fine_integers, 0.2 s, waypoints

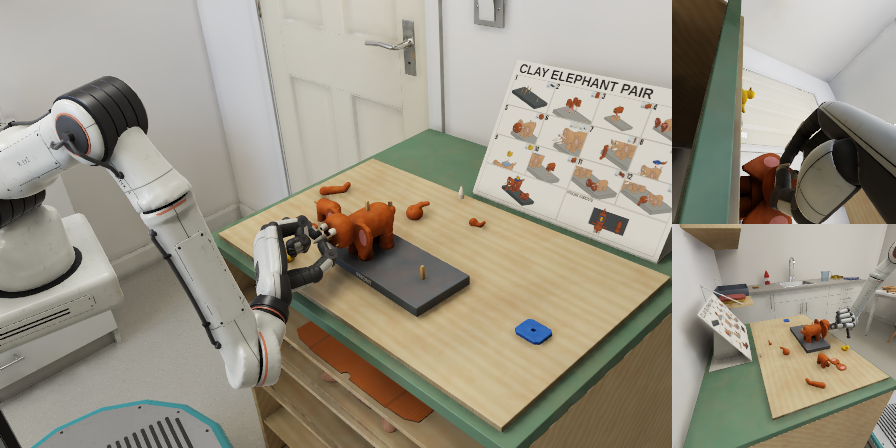R 539 -260 100, 98 17 -1, -14 85 50, 0, tips 24 52 154, 26 78 156, 9 64 89, -15 61 79, -31 59 72. Base. Camera 111 -1172 730, 38 77 -52, 86 -50 -11
53941,-26034,9957,2787,15845,5436,0,2413,5189,15400,2604,7819,15646,928,6401,8885,-1467,6116,7935,-3134,5948,7244,0,0,0

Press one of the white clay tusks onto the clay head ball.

53898,-26112,10065,2790,15850,5440,0,2563,6038,15050,2754,6968,15246,928,6408,8883,-1501,6167,7893,-3069,5940,7251,-21,0,-5
